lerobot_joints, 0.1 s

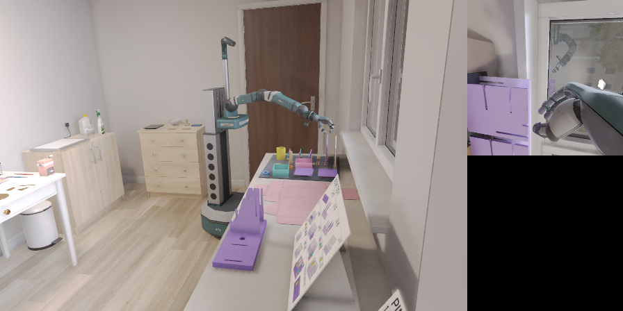R joints 19 69 43 3 -54, 882 -299 203, 40 -65 -64, 91 38 18, 19, tips 15 30 124, 21 64 125, 4 64 126. Torso joints 649. Base. Camera 1182 -2453 669, -40 87 -28, 91 40 -5
{"j1.pos": 18.8, "j2.pos": 68.6, "j3.pos": 42.5, "j4.pos": 2.5, "j5.pos": -54.4, "grip.pos": 20, "thumb_x.pos": 15.1, "thumb_y.pos": 29.7, "thumb_z.pos": 124.5, "index_x.pos": 21.2, "index_y.pos": 63.7, "index_z.pos": 125.3, "middle_x.pos": 4.0, "middle_y.pos": 63.7, "middle_z.pos": 125.5, "t1.pos": 648.6, "forward.pos": 0.0, "left.pos": 0.0, "turn_left.pos": 0.0}

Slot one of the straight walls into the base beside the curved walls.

{"j1.pos": 18.8, "j2.pos": 69.3, "j3.pos": 42.3, "j4.pos": 2.1, "j5.pos": -54.3, "grip.pos": 20, "thumb_x.pos": 15.1, "thumb_y.pos": 29.5, "thumb_z.pos": 124.5, "index_x.pos": 20.7, "index_y.pos": 64.1, "index_z.pos": 125.3, "middle_x.pos": 4.0, "middle_y.pos": 64.2, "middle_z.pos": 125.8, "t1.pos": 648.6, "forward.pos": 0.0, "left.pos": 0.0, "turn_left.pos": 0.0}
